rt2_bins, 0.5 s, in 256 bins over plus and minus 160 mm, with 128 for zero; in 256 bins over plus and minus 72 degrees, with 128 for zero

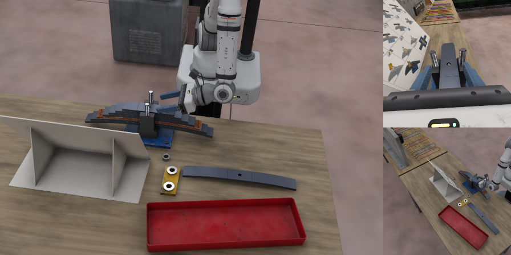R 416 -147 149, 0 -93 -36, -100 0 0, 66. Base. Camera 1531 17 1059, -74 -4 -67, -10 99 6

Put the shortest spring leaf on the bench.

0 126 122 110 128 128 127 103 128 128 128
